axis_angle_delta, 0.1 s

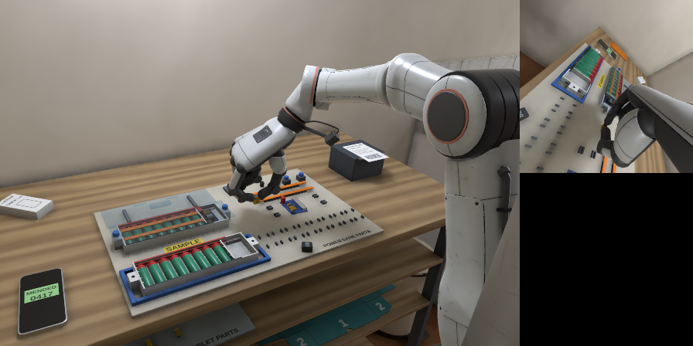R 590 174 876, 17 -4 -98, -11 99 -6, 0, tips 25 52 154, 26 81 156, 9 64 89, -15 61 79, -31 60 72. Base. Camera -213 385 1360, 86 -23 -45, -24 -97 4

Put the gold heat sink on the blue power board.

position: 2.2 -5.5 -0.5; rotation: -0.56 -0.79 -0.23 3.1; thumb: 0.1 0.6 -0.3; index: 0.1 -0.6 -0.3; middle: 0.0 0.0 0.0; ring: 0.0 0.0 0.0; little: 0.1 0.0 0.0
base: 0.0 0.0 0.0
